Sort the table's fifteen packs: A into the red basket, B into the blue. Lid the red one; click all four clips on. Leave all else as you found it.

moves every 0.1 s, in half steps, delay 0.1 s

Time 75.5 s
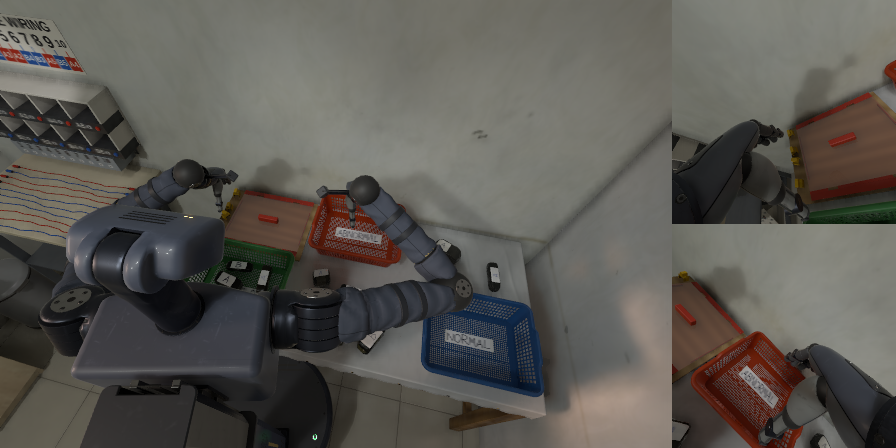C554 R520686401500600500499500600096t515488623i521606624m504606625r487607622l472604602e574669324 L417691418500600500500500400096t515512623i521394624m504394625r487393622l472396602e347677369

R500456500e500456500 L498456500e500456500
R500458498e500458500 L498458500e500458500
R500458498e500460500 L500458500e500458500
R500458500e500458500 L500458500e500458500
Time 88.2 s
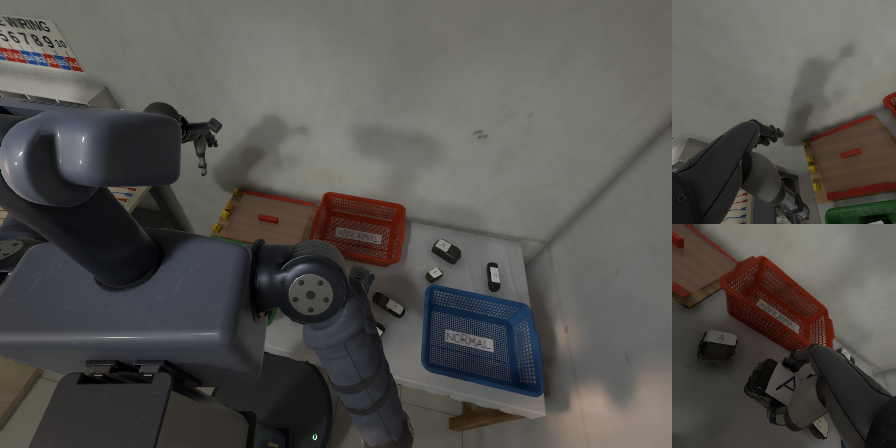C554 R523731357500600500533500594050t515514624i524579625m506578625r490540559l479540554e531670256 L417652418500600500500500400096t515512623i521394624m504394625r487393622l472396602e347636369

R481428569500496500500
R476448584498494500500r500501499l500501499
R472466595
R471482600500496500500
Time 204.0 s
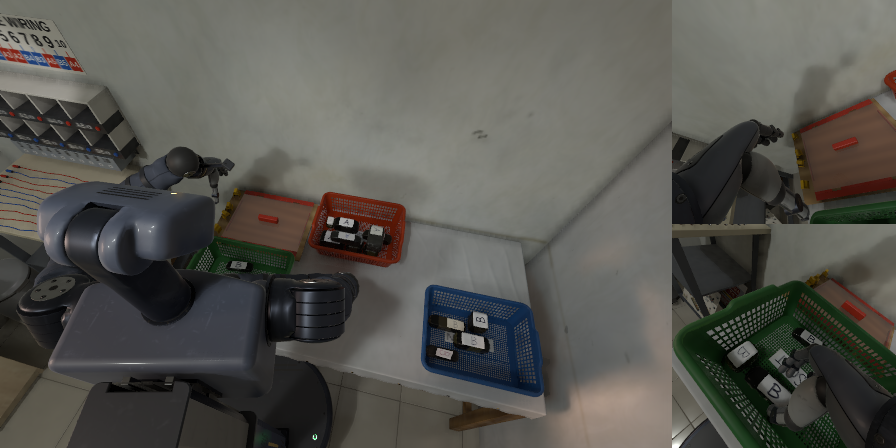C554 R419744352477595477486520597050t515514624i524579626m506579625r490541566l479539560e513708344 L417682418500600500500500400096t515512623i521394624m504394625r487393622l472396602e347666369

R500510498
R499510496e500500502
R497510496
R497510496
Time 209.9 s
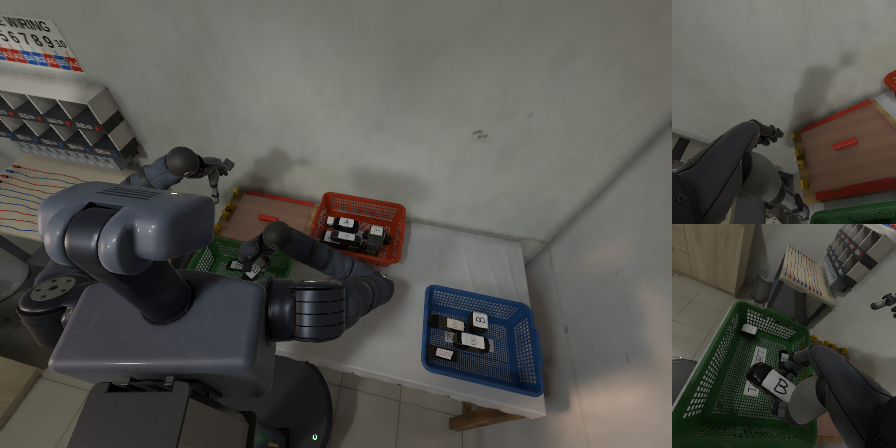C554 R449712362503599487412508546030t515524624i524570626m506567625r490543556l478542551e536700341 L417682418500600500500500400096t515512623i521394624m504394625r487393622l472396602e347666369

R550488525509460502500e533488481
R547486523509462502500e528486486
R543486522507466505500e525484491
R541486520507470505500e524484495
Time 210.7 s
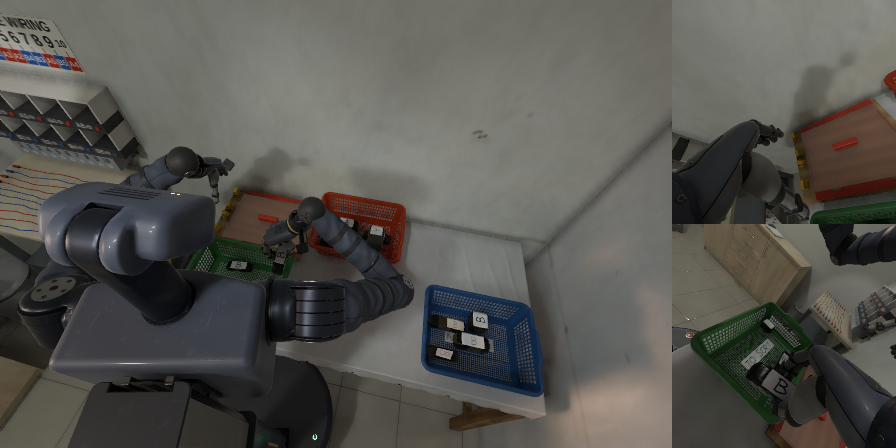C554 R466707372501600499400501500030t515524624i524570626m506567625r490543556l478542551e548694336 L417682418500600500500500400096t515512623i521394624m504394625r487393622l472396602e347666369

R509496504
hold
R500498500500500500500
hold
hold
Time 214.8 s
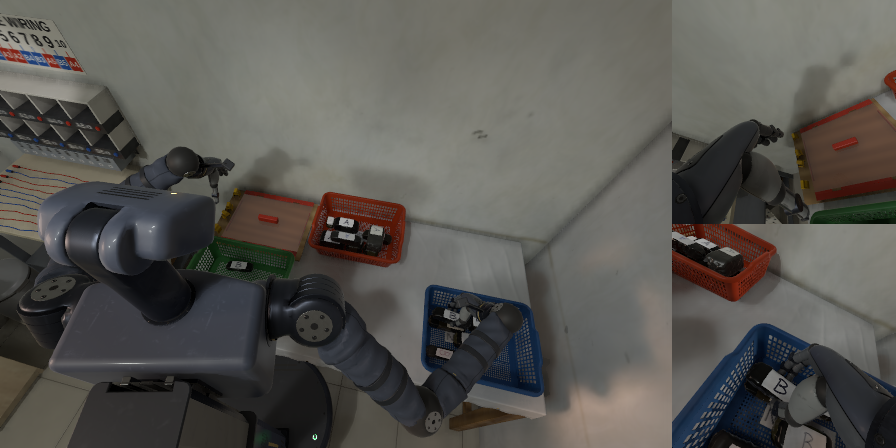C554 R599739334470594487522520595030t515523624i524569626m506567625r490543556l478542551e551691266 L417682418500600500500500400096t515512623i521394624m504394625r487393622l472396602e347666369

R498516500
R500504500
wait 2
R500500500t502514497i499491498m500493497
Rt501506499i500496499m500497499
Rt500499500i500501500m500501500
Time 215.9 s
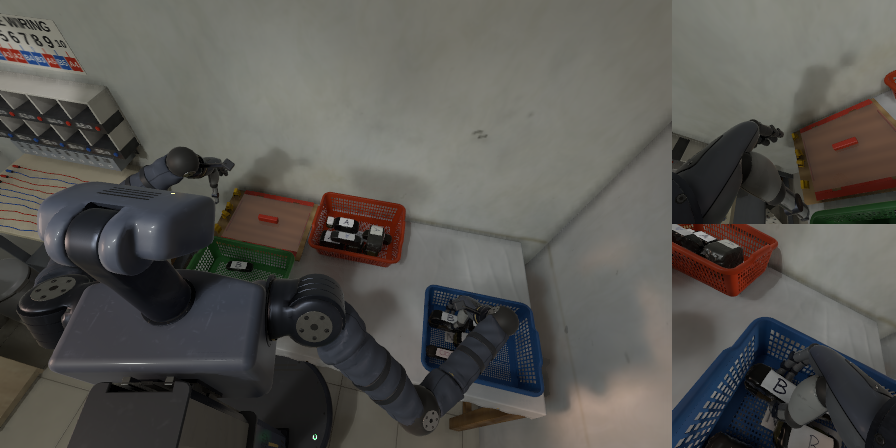C554 R599742334470595487522520596036t515520624i524572626m507570625r490543556l478542551e550692267 L417682418500600500500500400096t515512623i521394624m504394625r487393622l472396602e347666369

R498458500t500483500i500517499m500519500
R491440504t500477500i500522499m500524500r500498507l501498506
R478430511500498500500t500476499i499520500m500526501l500499503
R454432525500494500500i499513500m500518500r500500503
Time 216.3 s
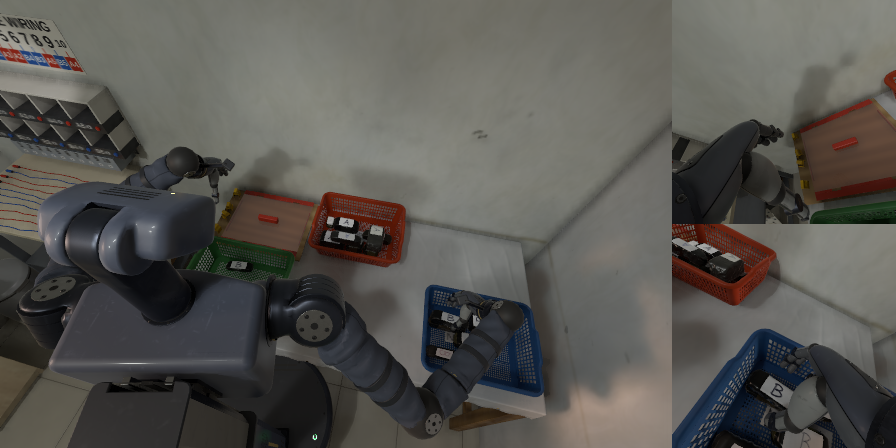C554 R598732335471595487522520596078t514500625i524594625m507593625r490541562l479540555e551690265 L417682418500600500500500400096t515512623i521394624m504394625r487393622l472396602e347666369

R432442538502490500500i500507499r500500502l500500502
R416462547502486498500i500504498r500500502
R406482551504482497500
R405494554505480497500r500500502l501500502
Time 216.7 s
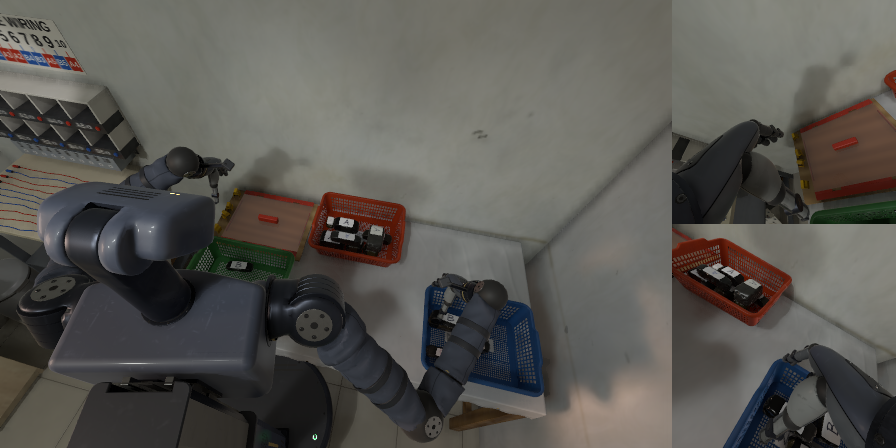C554 R583722343474595485514519597096t515488623i523602625m507606625r490541565l478539558e551690264 L417682418500600500501500400096t515512623i521394624m504394625r487393622l472396602e347666369

R407498553505478497500
R405500554505478497500
R405500554505478497500
R405498554506476499500
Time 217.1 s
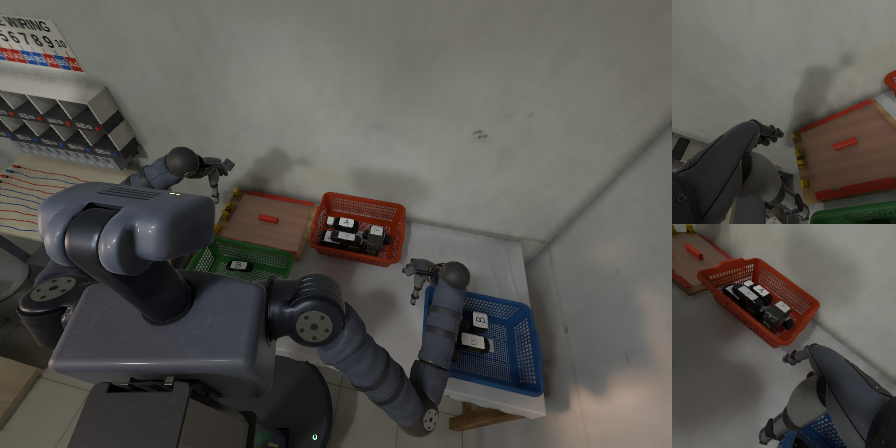C554 R563721355479597485499515599096t515488623i523602626m507606625r490541566l479539559e550693266 L417682418500600500500500400096t515512623i521394624m504394625r487393622l472396602e347666369

R404498552506474499500
R403500548507474496500
R403500544507476496500
R400498538508474498500
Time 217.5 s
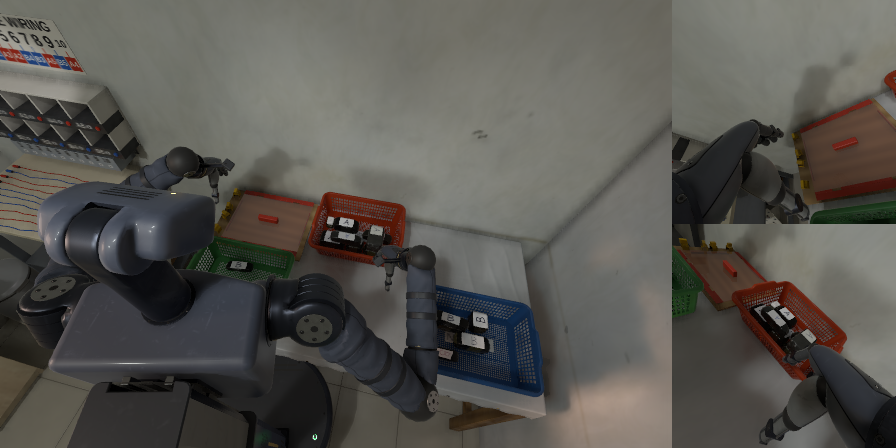C554 R542721366485598486480511597096t515488623i523602626m507606625r490541566l479539559e552694273 L417682418500600500500500400096t515512623i521394624m504394625r487393622l472396602e347666369

R397498535508474500500
R396500529508474498500
R395500525508474498500
R394500519508474500500
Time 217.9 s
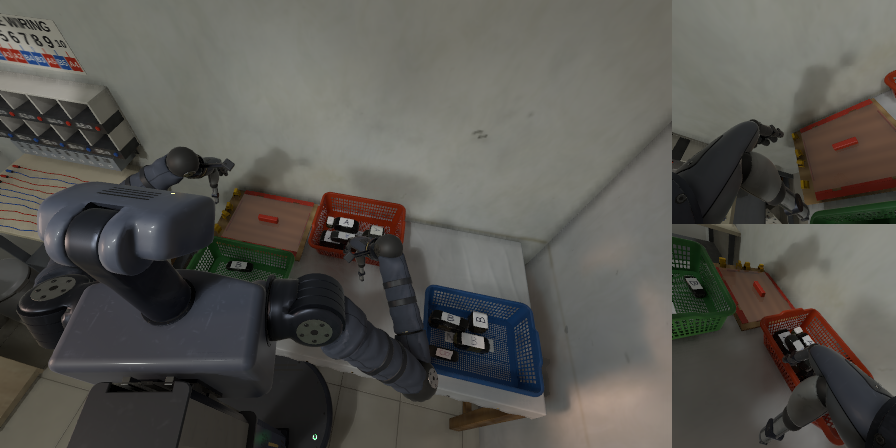C554 R520721373489599488462507592096t515488623i523602626m507606625r490541566l479539559e554696283 L417682418500600500501500400096t515512623i521394624m504394625r487393622l472396602e347666369

R393498513508472500500e483526550
R391498505508472500500
R392500499508474500500
R393500493508474500500
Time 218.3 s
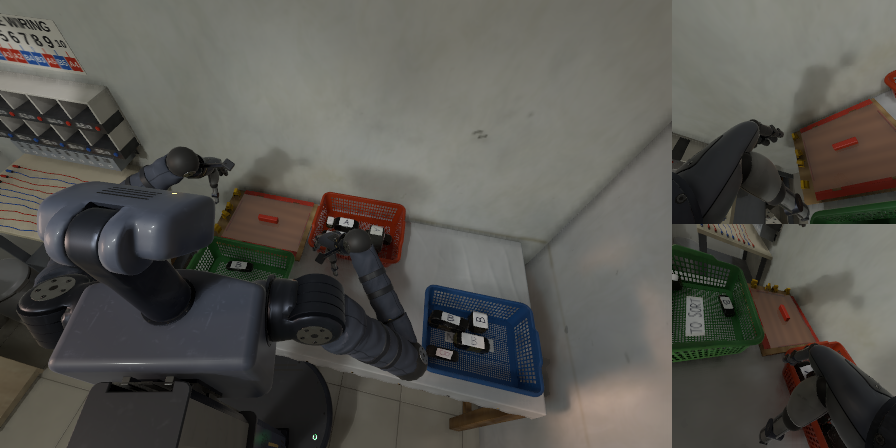C554 R497721376492599492444502583096t515488623i523602626m507606625r490541566l479539559e551701294 L417682418500600500501500400096t515512623i521394624m504394625r487393622l472396602e347666369

R392500489509472502500
R393498483509472502500e452536536
R395500476509474502500
R396500472507476503500
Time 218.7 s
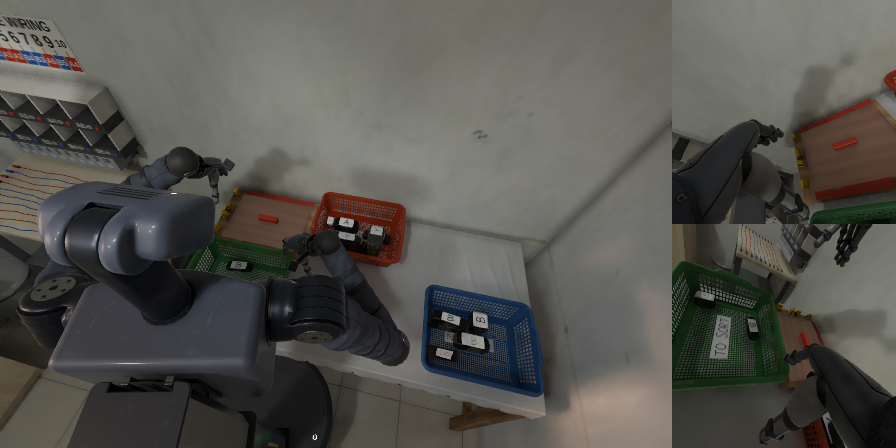C554 R474721373493600496428497569096t515488623i523602626m507606625r490541566l479539559e543708304 L417682418500600500500500400096t515512623i521394624m504394625r487393622l472396602e347666369

R398498467507476503500
R397498465507474503500
R399500463507474503500e434526519
R399500463507476503500
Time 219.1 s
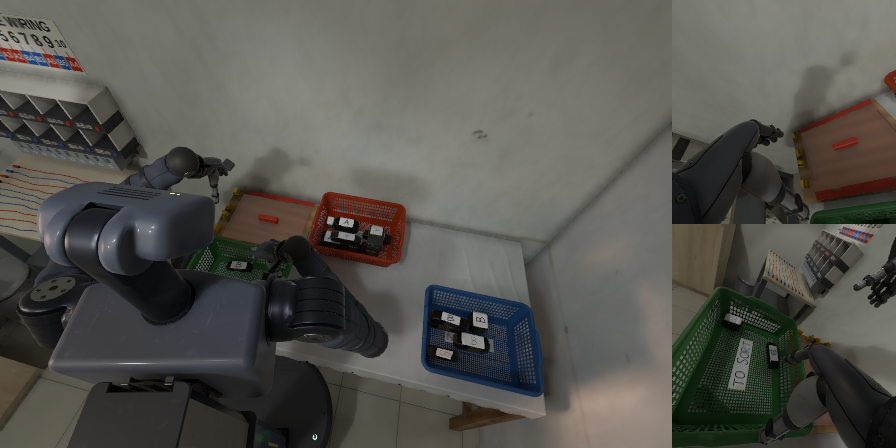C554 R452721366492600500416493554096t515488623i523602626m507606625r490541566l479539559e531714310 L417682418500600500501500400096t515512623i521394624m504394625r487393622l472396602e347666369

R398500461505478505500
R401500463505480505500
R401504463505480503500
R401510463505480503500e451506530
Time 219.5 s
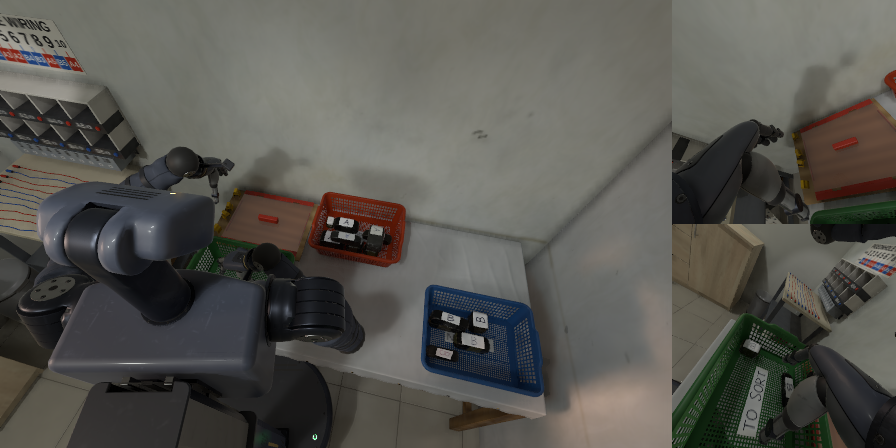C554 R430721358489599502409489540096t515488623i523602626m507606625r490541566l479539559e516718314 L417682418500600500501500400096t515512623i521394624m504394625r487393622l472396602e347666369

R405520464505482505500e460502526
R418536469503486504500
R436546476501492504500
R458552484
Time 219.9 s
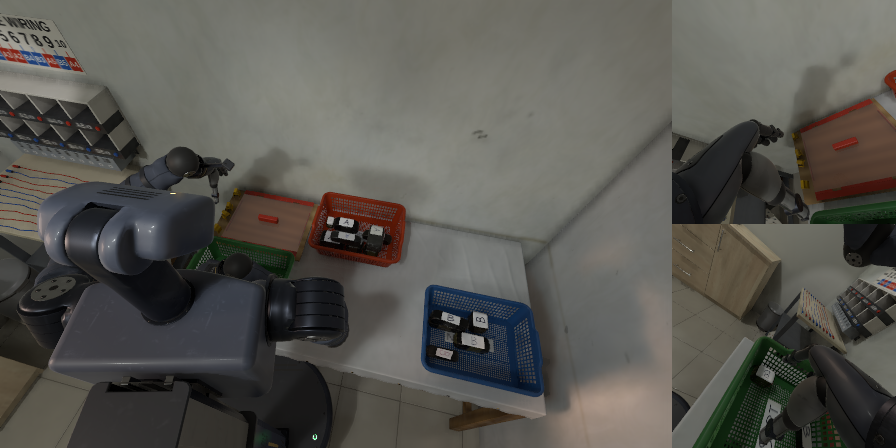C554 R410727351488599504405487528096t515488623i523602626m507606625r490541566l479539559e506719318 L417682418500600500500500400096t515512623i521394624m504394625r487393622l472396602e347666369

R475554489500500502500
R489546494
R496534499
R498518500
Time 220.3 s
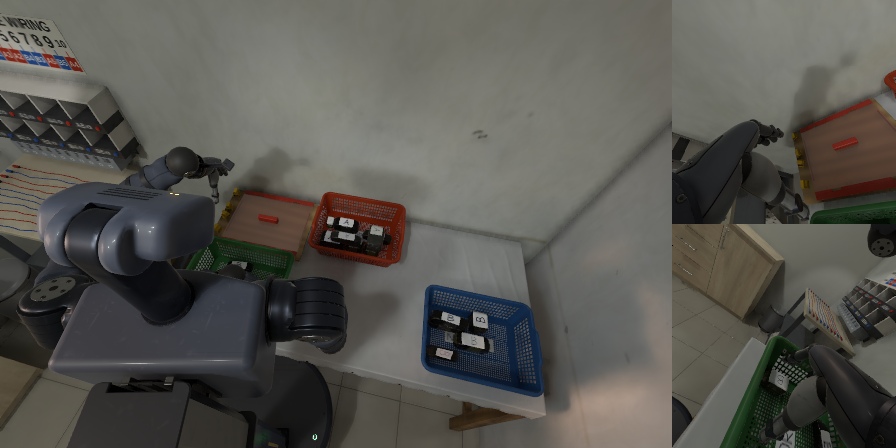C554 R405737349487599504405486528096t515488623i523602626m507606625r490541566l479539559e504720314 L417682418500600500500500400096t515512623i521394624m504394625r487393622l472396602e347666369

R500508500
hold
hold
hold
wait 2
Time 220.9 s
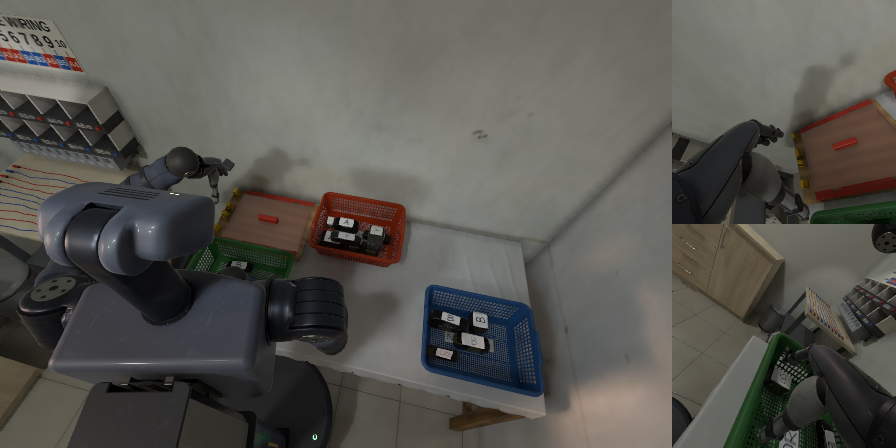C554 R405739349486599504405486528096t515488623i523602626m507606625r490541566l479539559e504720313 L417682418500600500500500400096t515512623i521394624m504394625r487393622l472396602e347666369

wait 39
R500504500
R500514500
R502526500
R502530500
R500530500
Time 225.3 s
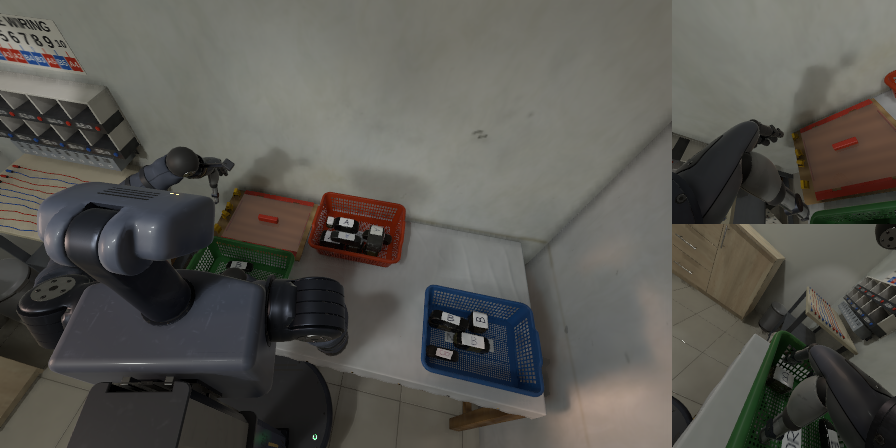C554 R405742349486599504405486528096t515488623i523602626m507606625r490541566l479539559e505720313 L417682418500600500500500400096t515512623i521394624m504394625r487393622l472396602e347666369

R498524500
R500518498
R502510498
R502508500i501504499
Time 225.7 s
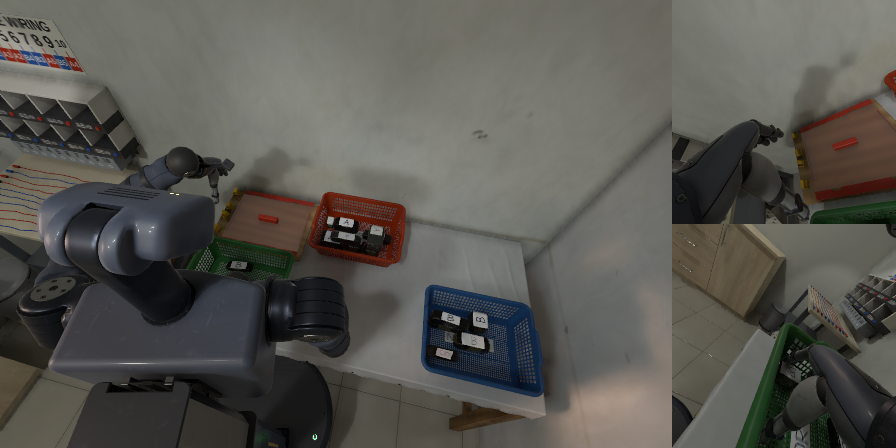C554 R405747349486599504405485528096t515488623i523603625m507607625r490541566l479539559e506720312 L417682418500600500500500400096t515512623i521394624m504394625r487393622l472396602e347666369

Ri501504499
Ri501504499m499499501
Ri500502499
Ri500499500m500499500
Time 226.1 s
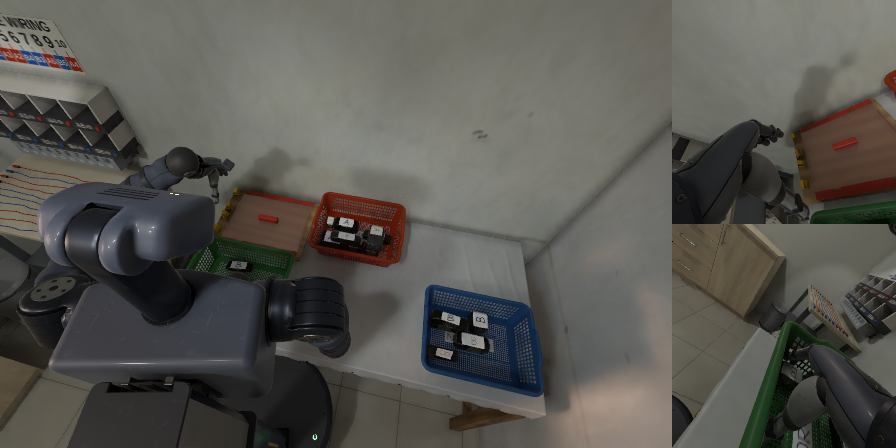C554 R405748349486599504405486528096t515488623i524607624m507607625r490541566l479539559e507720311 L417682418500600500500500400096t515512623i521394624m504394625r487393622l472396602e347666369

R502498500
R509500502
R517502505
R526504507
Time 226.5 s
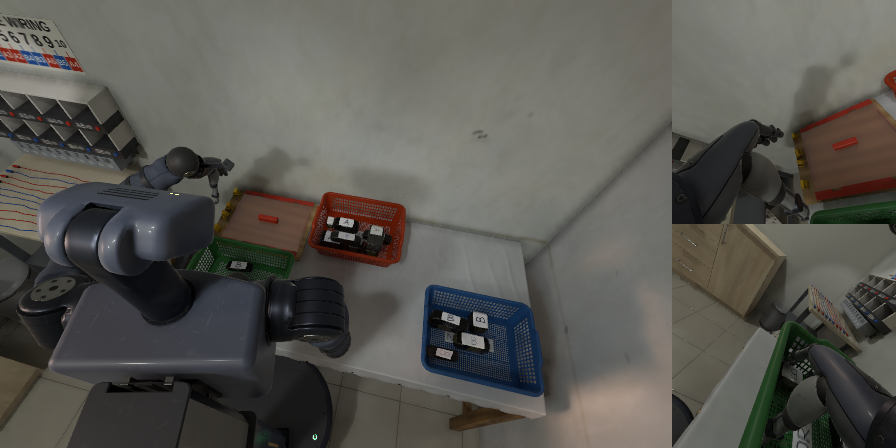C554 R406748349486599504405486528096t515488623i524602625m506606625r490541566l479539559e507720312 L417682418500600500500500400096t515512623i521394624m504394625r487393622l472396602e347666369

R532504508
R534504507
R532506508
R528506507
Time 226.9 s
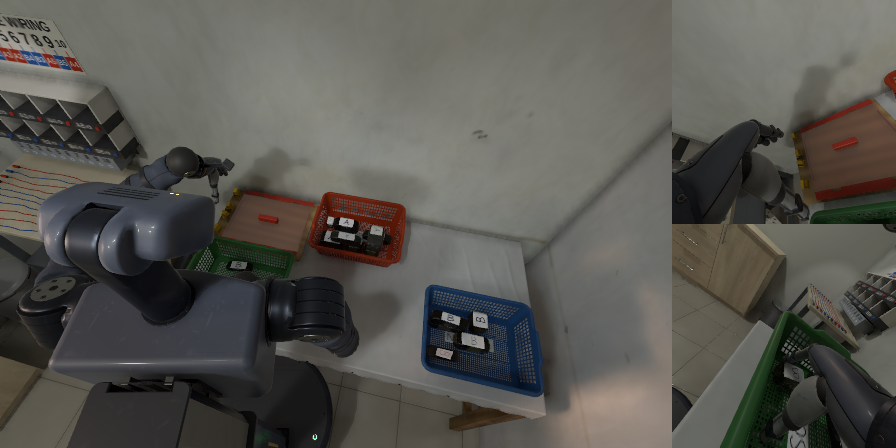C554 R412749351486599504405486528096t515488623i524602626m506606625r490541566l479539559e513719312 L417682418500600500500500400096t515512623i521394624m504394625r487393622l472396602e347666369

R520504506
R509502502
R504502501
hold
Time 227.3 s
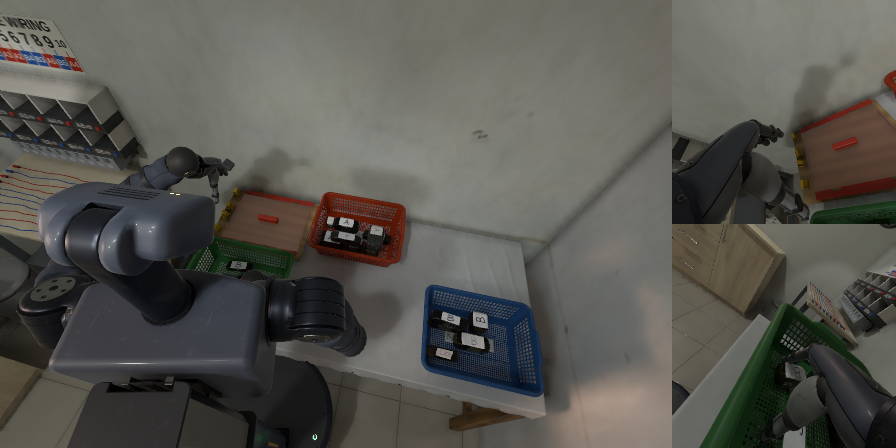C554 R416749352486599504405486528096t515488623i524602626m506606625r490541566l479539559e517718312 L417682418500600500500500400096t515512623i521394624m504394625r487393622l472396602e347666369

R500500500
Ri500505498
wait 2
Ri500504499
hold
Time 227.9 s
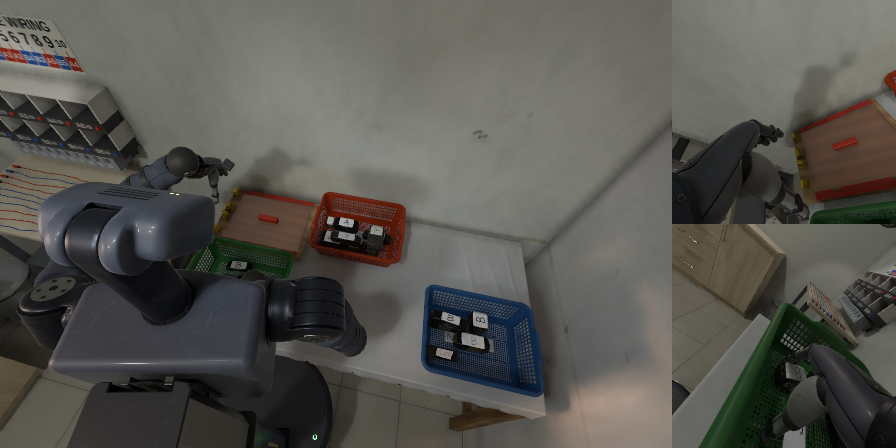C554 R417750352486599504405486528096t515488623i523602625m506606625r490541566l479539559e517718312 L417682418500600500500500400096t515512623i521394624m504394625r487393622l472396602e347666369

hold
R500484500t500502501i500498501m500497500
R500466500
R496452503491498498500m500498500
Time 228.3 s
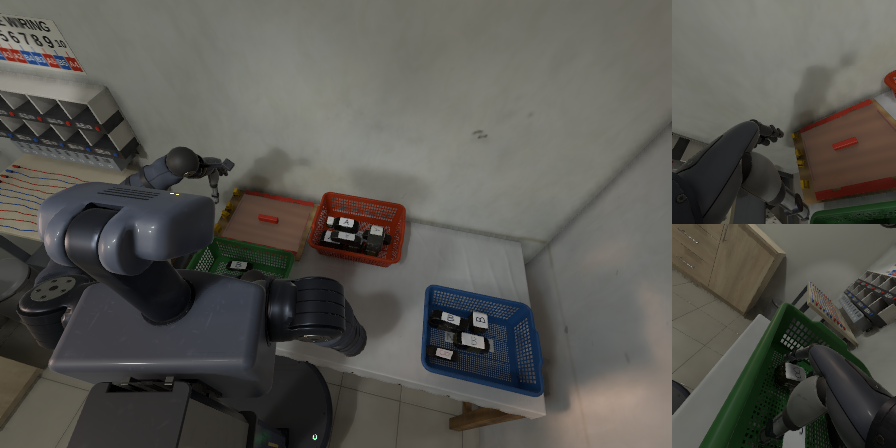C554 R417748352486599504405486528096t515488623i523605624m506605625r490541566l479539559e517718312 L417682418500600500500500400096t515512623i521394624m504394625r487393622l472396602e347666369

R491446508483498495500
R477452519475498495500
R466466525472496493500
R462484526474496493500
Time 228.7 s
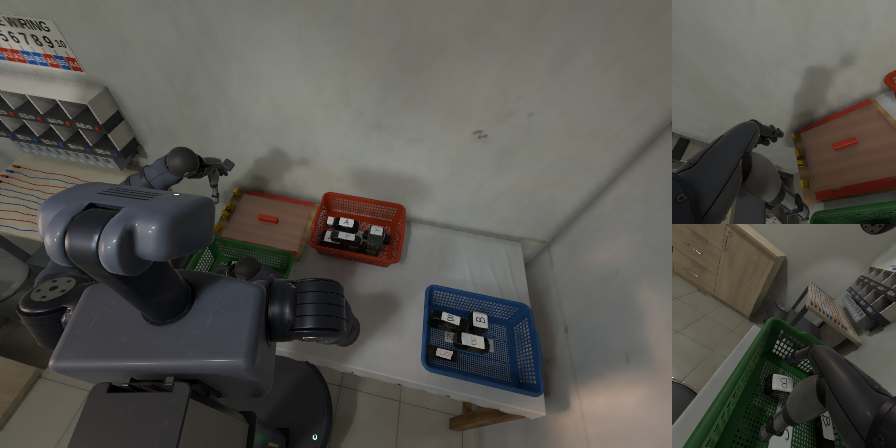C554 R415738354489599493404491528096t515490624i523602626m506603625r490541566l479539559e511718320 L417682418500600500500500400096t515512623i521394624m504394625r487393622l472396602e347666369

R464498523478496494500
R473508516485498497500
R485514509492500500500
R495512503
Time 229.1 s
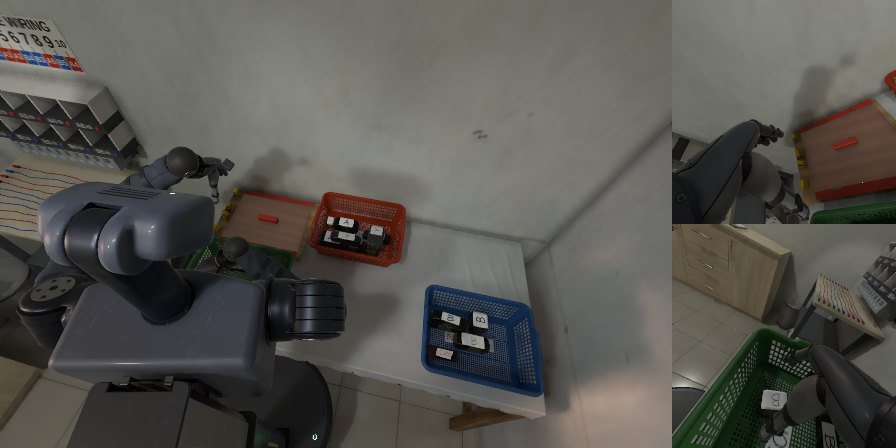C554 R407737358493597477403500526096t515490624i523602626m506603625r490541566l479539559e501716330 L417682418500600500500500400096t515512623i521394624m504394625r487393622l472396602e347666369

R498504500500500500500
R500500500
hold
hold
Rt500506501i500498500m500495500
